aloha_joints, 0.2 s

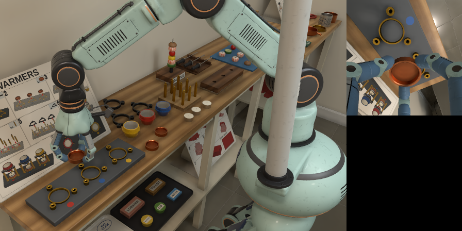R joints -50 41 80 -6 55 -67, 365 455 126, -1 0 -100, -51 86 1, 41, tips 0 -24 146, 23 13 146, -30 17 146. Torso joints 284. Base. Camera -233 892 737, 47 -69 -55, -80 -59 6
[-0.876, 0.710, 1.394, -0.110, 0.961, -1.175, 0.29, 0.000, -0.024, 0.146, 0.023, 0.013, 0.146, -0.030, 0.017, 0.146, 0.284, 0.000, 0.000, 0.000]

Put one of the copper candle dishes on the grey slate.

[-0.876, 0.708, 1.398, -0.109, 0.958, -1.176, 0.18, 0.000, -0.015, 0.142, 0.011, 0.006, 0.141, -0.018, 0.011, 0.142, 0.284, 0.009, 0.016, 0.013]
